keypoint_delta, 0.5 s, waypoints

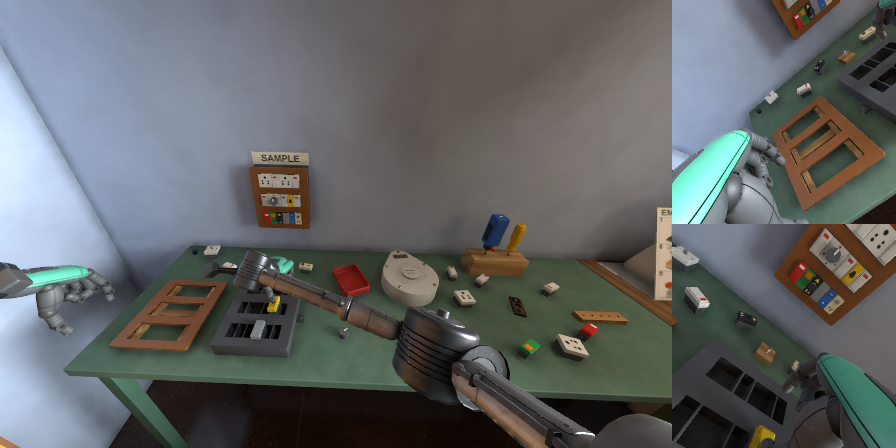R -161 471 463, 2 99 15, 4 -15 99, 36, tips 15 11 124, 15 82 125, 6 44 73, -10 40 65, -22 39 59. L -491 386 306, 2 100 0, -8 0 -100, 43, tips 15 -7 125, 15 -86 126, 6 -44 74, -10 -40 66, -21 -39 60. Base. Head -11 24. Camera 558, 1 49 87, 100 -2 0

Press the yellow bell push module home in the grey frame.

R501520500500499505500501496t500501500i500500500m500500500r500500501l500500501 L500500500500500495501500504t500501500i500500500m500500500r500500500l500500499
